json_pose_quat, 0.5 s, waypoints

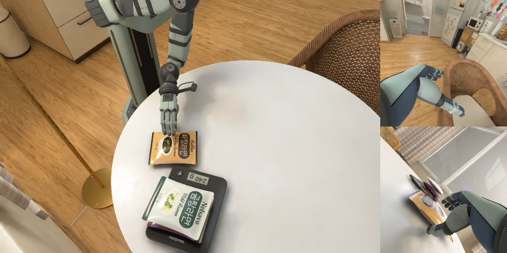R 456 -353 771, 40 -51 -76, 46 -61 65, 61, tips 13 3 105, 17 78 106, 3 76 105, -10 76 102. L 493 379 944, 84 -19 -51, -8 -97 23, 81, tips 13 10 103, 18 -89 104, 3 -89 105, -11 -90 102. Camera 846 -689 1449, -41 44 -80, 79 61 -7
{"right": {"position": [0.456, -0.353, 0.771], "rotation": [0.325, 0.889, 0.302, 0.113], "gripper": 0.061, "thumb": [0.013, 0.003, 0.105], "index": [0.017, 0.078, 0.106], "middle": [0.003, 0.076, 0.105], "ring": [-0.010, 0.076, 0.102]}, "left": {"position": [0.493, 0.379, 0.944], "rotation": [0.121, 0.867, 0.022, 0.482], "gripper": 0.081, "thumb": [0.013, 0.010, 0.103], "index": [0.018, -0.089, 0.104], "middle": [0.003, -0.089, 0.105], "ring": [-0.011, -0.090, 0.102]}}

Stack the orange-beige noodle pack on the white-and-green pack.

{"right": {"position": [0.478, -0.383, 0.764], "rotation": [0.361, 0.874, 0.300, 0.124], "gripper": 0.044, "thumb": [0.013, 0.017, 0.104], "index": [0.017, 0.069, 0.105], "middle": [0.003, 0.070, 0.104], "ring": [-0.011, 0.072, 0.102]}, "left": {"rotation": [0.120, 0.867, 0.022, 0.483]}}
